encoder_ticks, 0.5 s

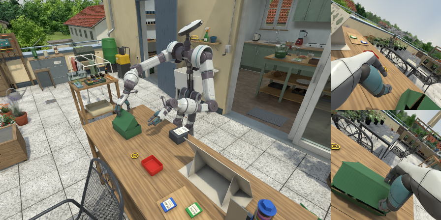R joints 77 23 -77 79 43 -71 57, 826 -9 163, -5 0 -100, 100 1 -5, 67, tips 21 14 153, 30 101 155, 6 102 154. L joints 17 26 -11 108 -1 -53 101, 751 280 158, 71 -48 -52, -56 -83 -1, 16, tips 22 -33 153, 23 -84 155, 9 -55 93. Torso joints 570. Base. Camera 1426 1260 934, -57 -66 -49, -75 66 -2
2920,2309,1171,2944,2539,1238,2698,67,21,14,153,30,101,155,6,102,154,2241,2343,1924,3281,2036,1447,3193,16,22,-33,153,23,-84,155,9,-55,93,570,0,0,2048

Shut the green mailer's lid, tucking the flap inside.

2929,2284,1182,2884,2604,1214,2645,83,21,3,152,30,108,154,6,107,154,2241,2343,1924,3281,2037,1447,3193,16,21,-33,153,23,-84,155,9,-55,93,569,0,0,2048
